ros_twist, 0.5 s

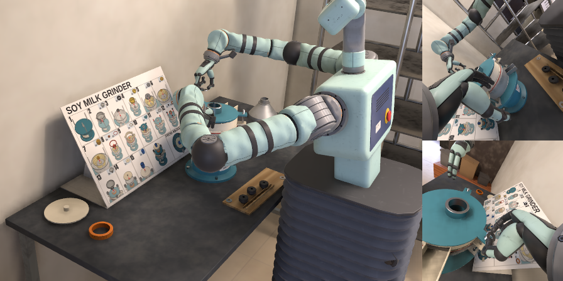R 603 -69 281, -22 8 -97, 38 93 -1, 9, tips 14 24 91, 15 52 92, 5 38 53. L 442 170 254, 3 -17 -99, -17 97 -17, 67, tips 12 0 105, 18 -79 106, 3 -79 106. Base. Camera -315 1410 978, 45 -76 -46, -85 -53 5

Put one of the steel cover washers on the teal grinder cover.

right_twist: {linear: {x: 0.012, y: 0.022, z: -0.025}, angular: {x: 0.01, y: 0.01, z: -0.07}}
right_gripper: {position: 0.000}
right_thumb: {thumb_x: 0.000, thumb_y: 0.000, thumb_z: 0.000}
right_index: {index_x: 0.002, index_y: -0.002, index_z: 0.000}
right_middle: {middle_x: 0.000, middle_y: 0.000, middle_z: 0.000}
left_twist: {linear: {x: 0.000, y: 0.000, z: 0.000}, angular: {x: 0.00, y: 0.00, z: 0.00}}
left_gripper: {position: 0.067}
left_thumb: {thumb_x: 0.000, thumb_y: 0.000, thumb_z: 0.000}
left_index: {index_x: 0.000, index_y: 0.000, index_z: 0.000}
left_middle: {middle_x: 0.000, middle_y: 0.000, middle_z: 0.000}
cmd_vel: {linear: {x: 0.000, y: 0.000}, angular: {z: 0.000}}
